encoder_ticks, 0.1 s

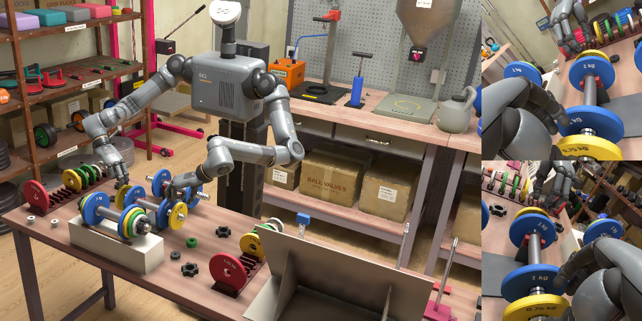R joints 34 40 -26 97 78 -70 -26, 593 -108 150, -7 18 -98, 44 89 13, 37, tips 16 20 123, 26 73 125, 6 73 125, -13 40 66. L joints 27 40 -16 98 79 -75 -30, 588 160 153, -5 -20 -98, -47 87 -16, 37, tips 17 -20 124, 26 -73 125, 6 -74 125, -13 -40 66. Torso joints 675. Base. Camera 1702 997 972, -79 -44 -43, -50 86 5
2431,2499,1751,3150,2941,1247,1753,37,16,20,123,26,73,125,6,73,125,-13,40,66,2359,2498,1863,3168,2942,1195,1703,37,17,-20,124,26,-73,125,6,-74,125,-13,-40,66,675,0,0,2048

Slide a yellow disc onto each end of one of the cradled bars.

2404,2515,1752,3185,2896,1286,1864,37,17,19,123,26,74,125,6,73,125,-13,40,66,2329,2502,1873,3202,2896,1226,1810,37,17,-20,124,26,-73,125,6,-74,125,-13,-40,67,675,0,0,2048
